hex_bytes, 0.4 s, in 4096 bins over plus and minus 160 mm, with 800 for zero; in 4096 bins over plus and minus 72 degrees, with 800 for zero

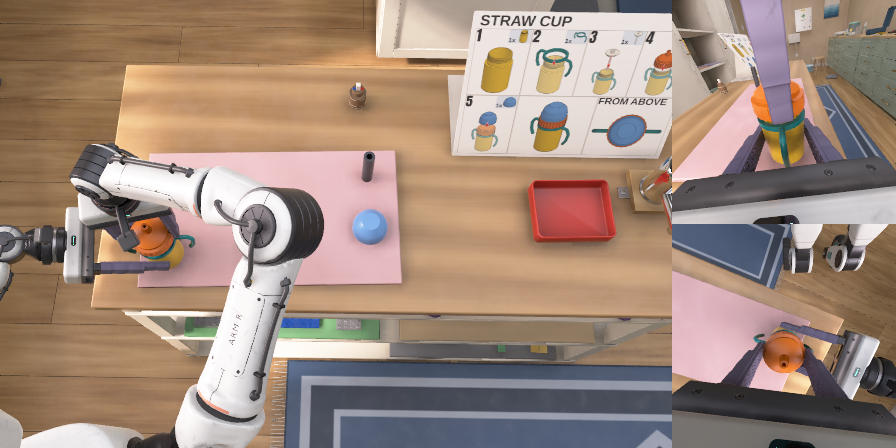R -320 1053 362, 0 100 -1, -98 0 -21, 72. L -316 1119 362, 94 32 10, 11 0 -99, 67. Camera 1177, 0 94 34, 100 0 0

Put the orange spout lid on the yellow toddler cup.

8007FF8007FC801A647C28008008008008008008C3
